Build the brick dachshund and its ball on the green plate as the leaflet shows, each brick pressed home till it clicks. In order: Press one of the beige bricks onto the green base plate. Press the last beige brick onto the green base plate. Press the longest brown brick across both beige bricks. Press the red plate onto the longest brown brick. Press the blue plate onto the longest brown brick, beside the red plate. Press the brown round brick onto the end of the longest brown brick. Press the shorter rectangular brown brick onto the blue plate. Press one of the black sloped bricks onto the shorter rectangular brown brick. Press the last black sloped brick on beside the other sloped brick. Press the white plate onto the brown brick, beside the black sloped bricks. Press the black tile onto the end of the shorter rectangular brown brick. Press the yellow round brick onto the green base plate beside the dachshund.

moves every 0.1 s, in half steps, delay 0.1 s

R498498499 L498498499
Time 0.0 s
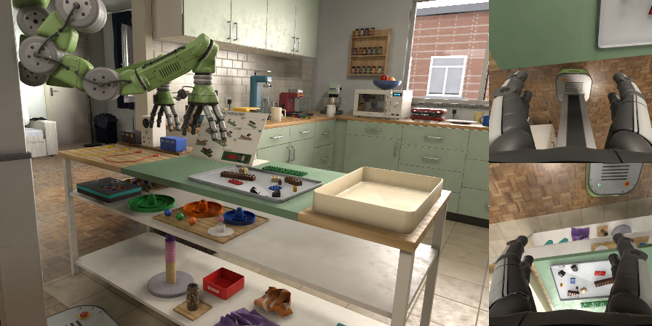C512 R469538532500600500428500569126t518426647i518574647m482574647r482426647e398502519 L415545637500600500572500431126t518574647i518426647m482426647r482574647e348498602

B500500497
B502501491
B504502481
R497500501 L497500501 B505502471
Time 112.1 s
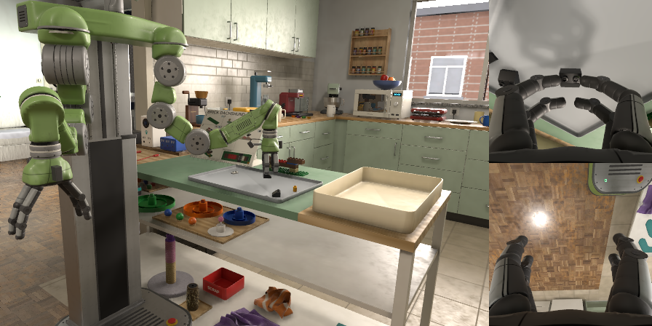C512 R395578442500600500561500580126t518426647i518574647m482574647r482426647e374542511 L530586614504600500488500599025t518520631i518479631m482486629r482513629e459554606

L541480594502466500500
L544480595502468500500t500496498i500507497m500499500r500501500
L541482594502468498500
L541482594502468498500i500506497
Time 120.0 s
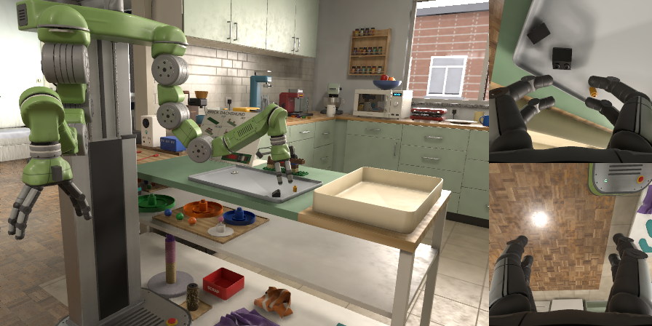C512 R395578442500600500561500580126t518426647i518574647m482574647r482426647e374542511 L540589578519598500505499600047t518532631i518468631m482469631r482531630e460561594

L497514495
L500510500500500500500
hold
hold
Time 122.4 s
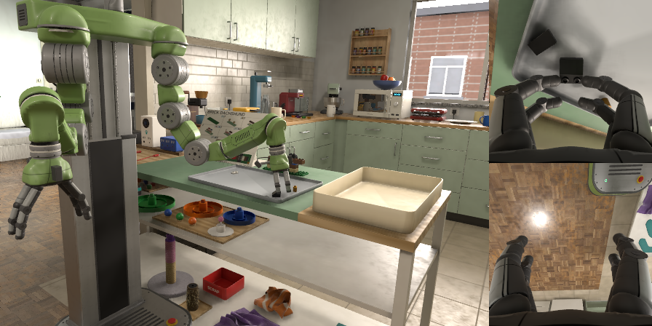C512 R395578442500600500561500580126t518426647i518574647m482574647r482426647e374542511 L539597576520598499506500600026t518522630i518480629m482482629r482519629e458564595

Li500504499m500503500r500497500
Lt500496499i500505499m500503500r500497500
Lr500498500
hold
L498496500
L498490500
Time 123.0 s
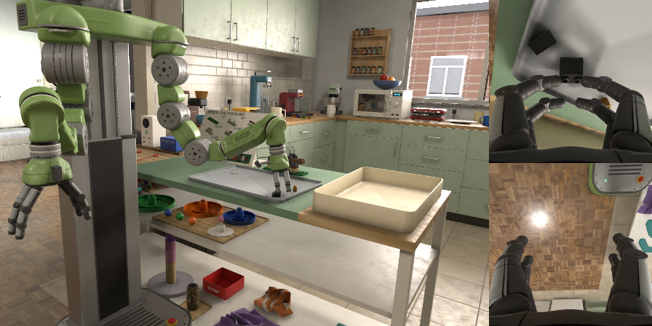C512 R395578442500600500561500580126t518426647i518574647m482574647r482426647e374542511 L539597576520598499506500600026t518521630i518480630m482485629r482516629e458564595

L498484500t500494499i500507498m500502500r500498500
L500480502t500494498i500508497m500503499r500497499
L498480502t500493498i500510497m500504499r500496499
L498484502t500492496i500512495m500505498r500495498
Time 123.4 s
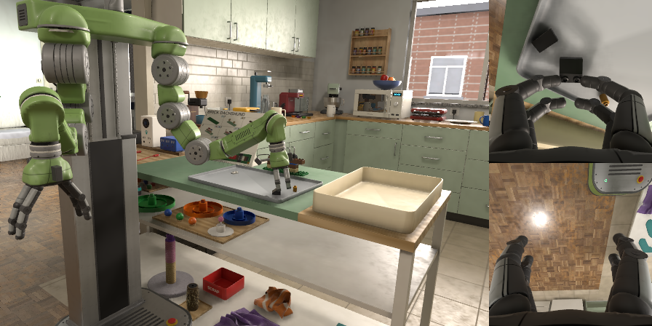C512 R395578442500600500561500580126t518426647i518574647m482574647r482426647e374542511 L539593576520598499506500600025t518521631i518479631m482487628r482513628e459563594

L500490500
Li500513494
Lt500493497i500510496m500499501r500501501
Lt500495498i500508497m500497502r500503502
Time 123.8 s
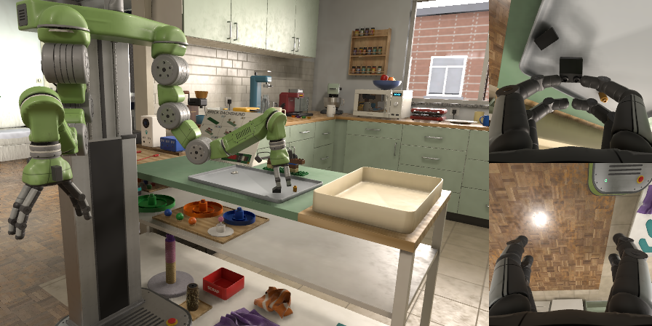C512 R395578442500600500561500580126t518426647i518574647m482574647r482426647e374542511 L540592576520598499506500600025t518520631i518479631m482491627r482510627e459562594

Li500507497m500495502r500505502
Lt500496498i500506498r500504502
L498498502t500497498i500505498m500496501r500504501
L500494510500498500500i500504498m500497501r500503501
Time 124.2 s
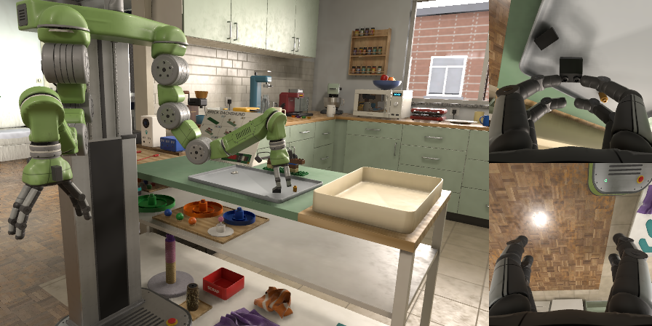C512 R395578442500600500561500580126t518426647i518574647m482574647r482426647e374542511 L540592576520598499506500600025t518520632i518479632m482486629r482514629e459562594

L503488524500494500500
L508484551500486500500i500505498
L514484579500478500500t500496498i500507497m500502499r500498499
L517482596500472500500t500495498i500509496m500503499r500497499
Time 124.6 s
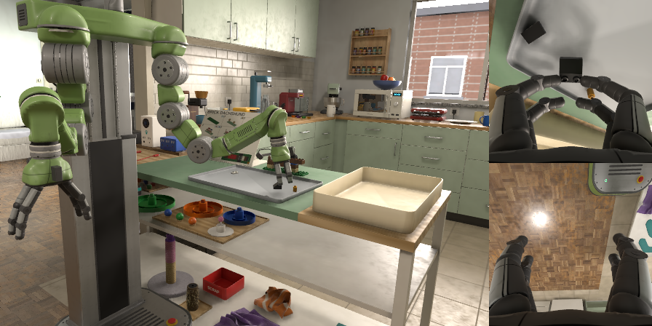C512 R395578442500600500561500580126t518426647i518574647m482574647r482426647e374542511 L541589587520598501496500600025t518520631i518479632m482484629r482516629e461561597

L519480604500470500500t500494498i500510496m500504499r500496499
L519480606500470500500m500503499r500497499
L517482607500470500500t500494497i500509496
L519480606500470500500i500508496m500500499r500501500
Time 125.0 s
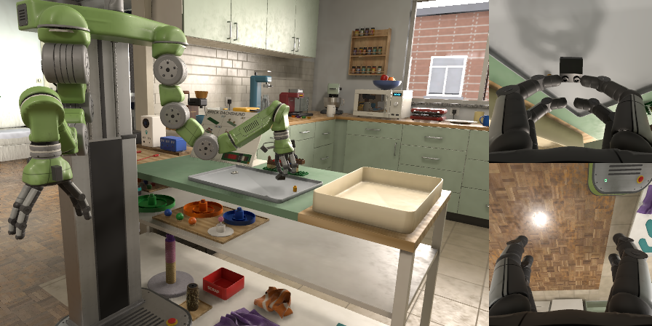C512 R395578442500600500561500580126t518426647i518574647m482574647r482426647e374542511 L546585610519598504474501597025t518521632i518480631m482488628r482512628e466559603

L519480606500470502500t500495498i500507497m500498501
L519478606502470500500t500496498i500506497m500497501r500503501
L519480604502470500500
L517480605500470500500t500497498i500505498m500498501r500502501
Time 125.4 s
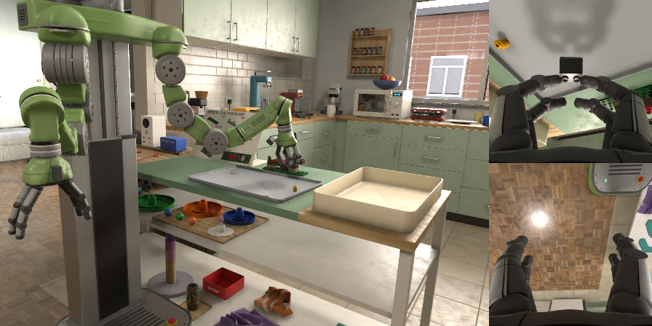C512 R395578442500600500561500580126t518426647i518574647m482574647r482426647e374542511 L551581633517598508453501588025t518520632i518480631m482486629r482515629e473554612

L519478604502470500500m500498501r500502501
L519480604502470500500m500499501r500501501
L519480604500470500500t500496498i500506497r500499500
L517480605502470500500t500495498i500507497m500502499
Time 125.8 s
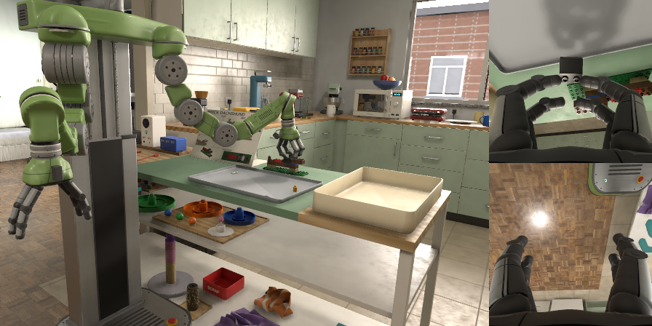C512 R395578442500600500561500580126t518426647i518574647m482574647r482426647e374542511 L555577656514598511434501575025t518521632i518480631m482484630r482516630e481547623

L516480599502472500500i500508497r500498499
L515482585502476498500
L511484567502480498500i500507497
L507494545502486500500
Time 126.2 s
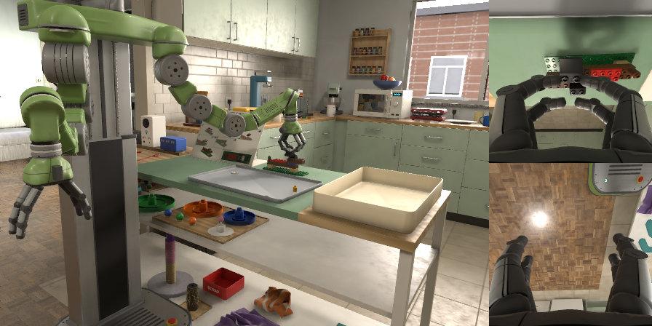C512 R395577443500600500561500580126t518426647i518574647m482574647r482426647e374542511 L558574675511598514421500562025t518521632i518480632m482486629r482514629e487538632

L504504528502492500500
L501514514502496498500
L499516504i500506497m500499500r500501500
L498510498
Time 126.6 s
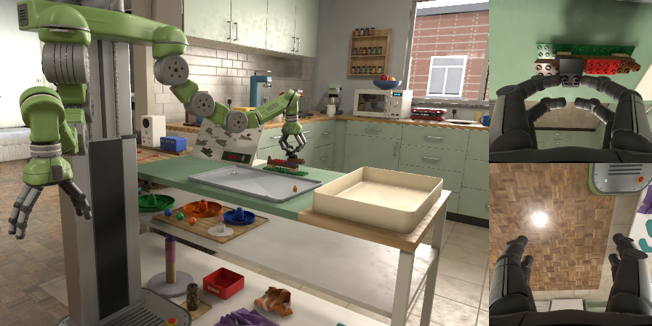C512 R395578442500600500561500580126t518426647i518574647m482574647r482426647e374542511 L559577679511598515419500558025t518521632i518480632m482486629r482514629e488537634

L498502498500500500500
L498498498
hold
Li500507497m500501500r500499500
hold
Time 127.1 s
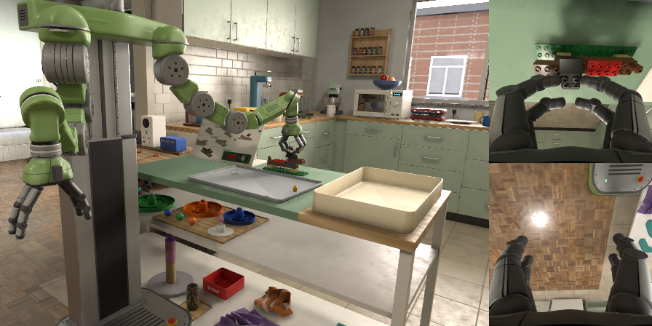C512 R395577442500600500561500580126t518426647i518574647m482574647r482426647e374542511 L559577679511598515419500558025t518520632i518480632m482486629r482515629e488538634

L496496499
L495496497
hold
Li500506497m500499500r500501500
hold
Lt500496498
hold
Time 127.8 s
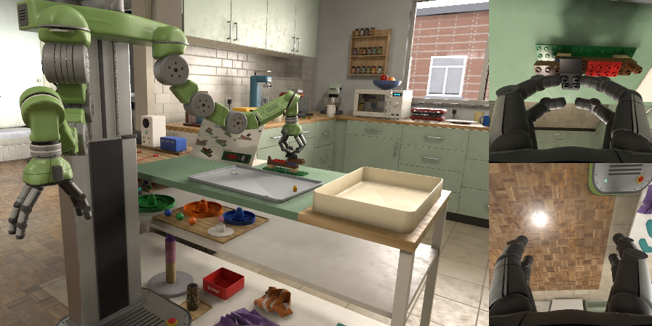C512 R395577442500600500561500580126t518426647i518574647m482574647r482426647e374542511 L559577679511598515419500558025t518520632i518480631m482485629r482515629e488538634

hold
Lt500495497i500507497m500501500r500499500
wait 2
L498500502
L501502504502500502500
L501502504
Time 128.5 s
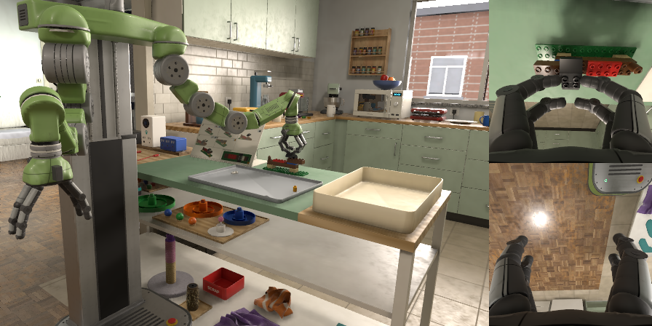C512 R395577442500600500561500580126t518426647i518574647m482574647r482426647e374542511 L559577679511598515419500558025t518520632i518479632m482486629r482514629e488537634

L498502502m500499500r500501500
L498502500i500506497
L498504500t500496498
L498506500
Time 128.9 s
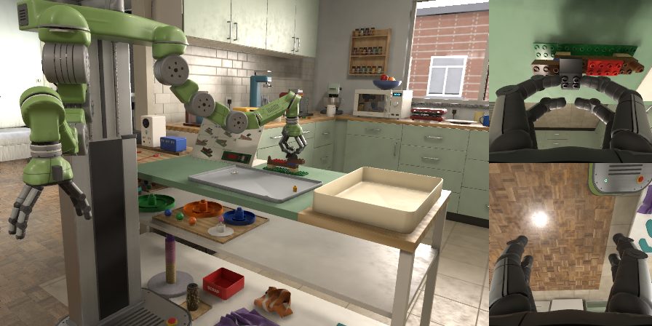C512 R395577442500600500561500580126t518426647i518574647m482574647r482426647e374542511 L560579680510598516419499558025t518520631i518479632m482486629r482515629e488537634

L498508500
L498514500t500495498i500508497m500502500r500498500
L498520500t500494497i500509497m500503499r500497499
Li500510497
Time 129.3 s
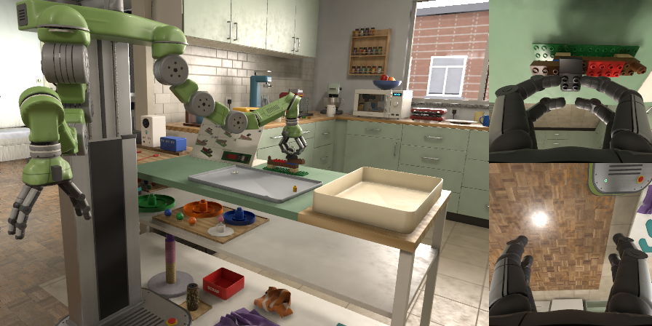C512 R395578442500600500561500580126t518426647i518574647m482574647r482426647e374542511 L560580680510598516419499558025t518521631i518479631m482486629r482514629e488538634

L496514499m500502499r500498499
Lt500493498i500510497
hold
L496512499t500495499i500507498
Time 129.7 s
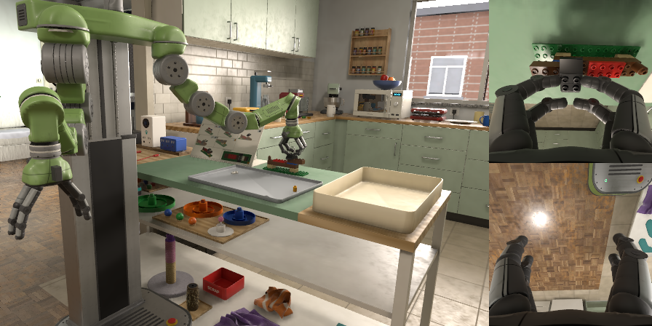C512 R395578442500600500561500580126t518426647i518574647m482574647r482426647e374542511 L560580680510598516419499558026t518521631i518479630m482488628r482512628e488538634

L496506499t500498499i500503499
L496502499t500501500i500499500m500499500r500501500
L496500501t500502500m500498500r500502500
Lt500503500i500498500m500497500r500503500
Lt500503500i500497500m500497500r500503500
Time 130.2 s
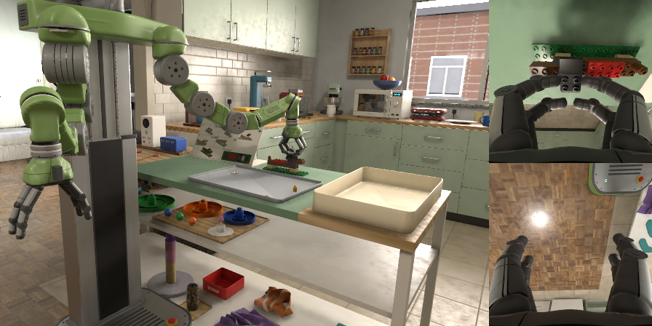C512 R395578442500600500561500580126t518426647i518574647m482574647r482426647e374542511 L560580680510598515419499558028t518522630i518478630m482487628r482513628e488538634

Lt500506500i500494501m500492501r500508501
L498498498t500506500i500490500m500487502r500512502
Lt500504500i500493500m500488502r500512502
Li500498500
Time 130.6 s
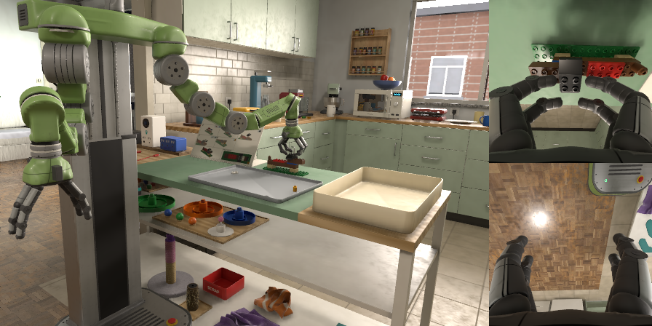C512 R395577442500600500561500580126t518426647i518574647m482574647r482426647e374542511 L560580680510598516419499558042t518529630i518470630m482476629r482524630e488538634

L498494500t500503501i500498500m500492501r500508501
L498484500t500503500
L496472499500502500500
L491466498500504500500
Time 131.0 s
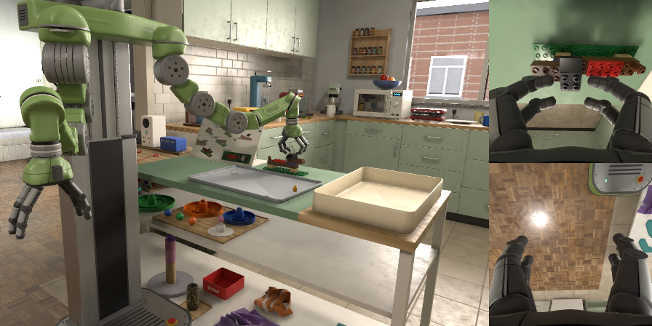C512 R395577442500600500561500580126t518426647i518574647m482574647r482426647e374542511 L560578680510598516419499558046t518531631i518469630m482469630r482531630e488538634

L483472495500510500500
L463488489500526500500
L444504483500542500500
L426516476500556502500
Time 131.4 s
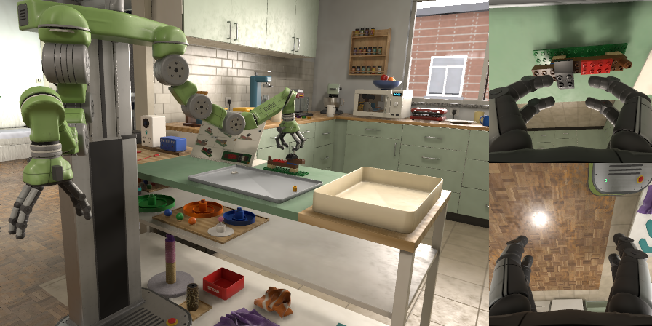C512 R395577442500600500561500580126t518426647i518574647m482574647r482426647e374542511 L553575677513598514431499573047t518532630i518469630m482468630r482531630e483542633

L414522470498566502500
L410526469498570502500
L408526469498570502500
L408526469498570502500
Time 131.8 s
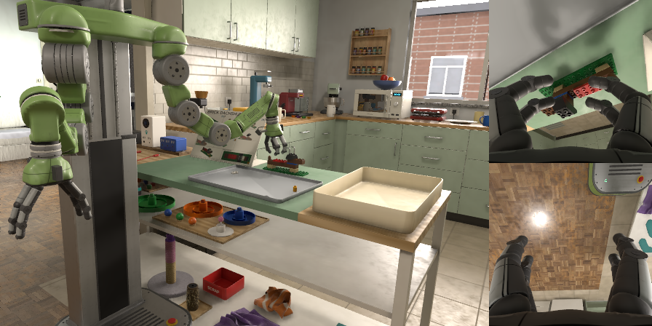C512 R395577442500600500561500580126t518426647i518574647m482574647r482426647e374542511 L534580671517598506475499597047t518532630i518469630m482468630r482531630e467552628

L410526469498572502500
L410528469498572502500
L409528471498570502500
L411526471498570502500
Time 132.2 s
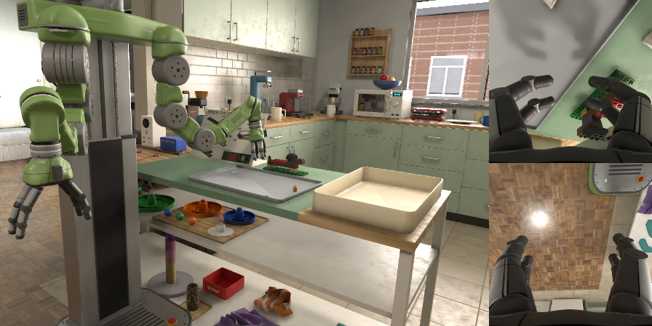C512 R395577442500600500561500580126t518426647i518574647m482574647r482426647e374542511 L515586664517598496527499596047t518532630i518469630m482468630r482531630e451556621

L414526470498568502500
L423524473500560502500
L434520478500550502500
L452518485498538502500
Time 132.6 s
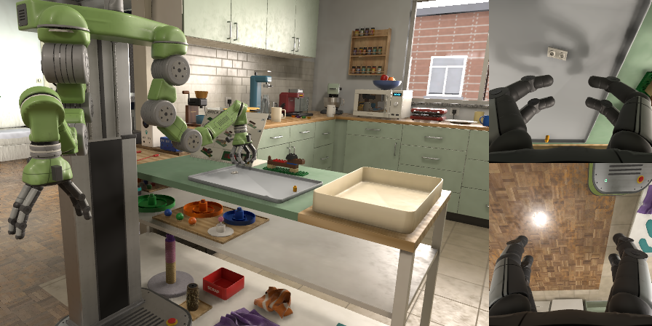C512 R395578442500600500561500580126t518426647i518574647m482574647r482426647e374542511 L498591658513599489567499575047t518532630i518469630m482468630r482531630e440555613

L469520490498526502500
L485520495
L494516499500504500500
L498508500
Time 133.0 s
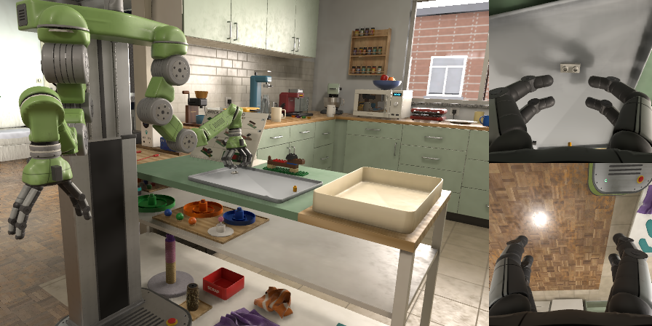C512 R395578442500600500561500580126t518426647i518574647m482574647r482426647e374542511 L494595657511599487575500566047t518532630i518469630m482468630r482531630e438556610

hold
L500500500
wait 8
L500500502
hold
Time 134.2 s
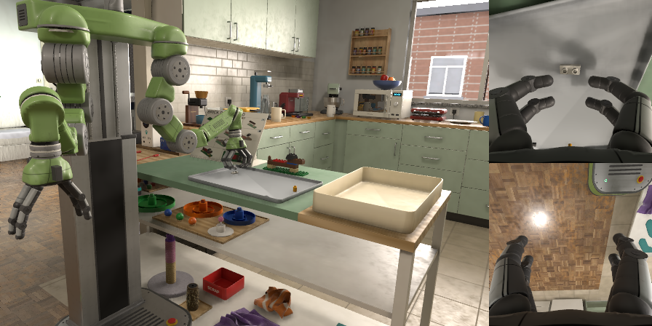C512 R395578442500600500561500580126t518426647i518574647m482574647r482426647e374542511 L494595657511599487575500566047t518532630i518469630m482468630r482531630e438556610

L498500500
hold
L498502500t500498500i500503500m500503500r500497500
L498516498t500493500i500508500m500508500r500492500
L498530498t500489500i500512500m500512500r500488500
